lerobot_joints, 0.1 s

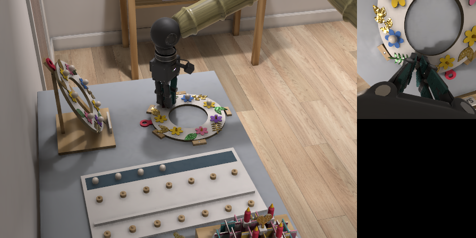R joints 121 54 47 94 107 73 -125, 781 -426 33, 0 -1 -100, 42 91 -1, 11. Torso joints 501. Camera 617 842 961, 8 -78 -62, -99 -11 1
{"j1.pos": 120.9, "j2.pos": 53.8, "j3.pos": 47.4, "j4.pos": 93.5, "j5.pos": 106.8, "j6.pos": 73.2, "j7.pos": -124.9, "grip.pos": 10, "t1.pos": 500.6}

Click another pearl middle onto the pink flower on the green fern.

{"j1.pos": 121.0, "j2.pos": 53.8, "j3.pos": 47.4, "j4.pos": 93.5, "j5.pos": 106.8, "j6.pos": 73.3, "j7.pos": -124.9, "grip.pos": 0, "t1.pos": 500.7}
